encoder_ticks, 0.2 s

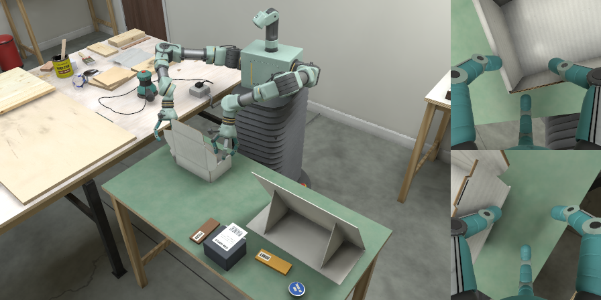R joints 108 57 -119 106 -110 54 -39, 568 -276 89, 45 25 -86, -13 -93 -34, 74, tips 0 -45 146, 39 23 147, -39 22 147. L joints 112 9 -122 104 -117 71 -12, 525 18 73, 37 3 -93, 3 -100 -2, 69, tips 0 42 144, 39 -21 144, -36 -21 144. Torso joints 281. Base. Camera 1721 837 1236, -65 -44 -62, -53 85 -4
3282,2691,698,3258,791,2657,1606,74,0,-45,146,39,23,147,-39,22,147,3327,2154,657,3233,716,2853,1914,69,0,42,144,39,-21,144,-36,-21,144,281,0,0,2048

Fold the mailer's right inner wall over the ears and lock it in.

3281,2650,700,3296,690,2653,1744,65,0,-38,141,33,19,139,-32,18,138,3300,2163,659,3208,745,2836,1875,67,0,42,144,36,-19,147,-36,-21,144,279,0,0,2048
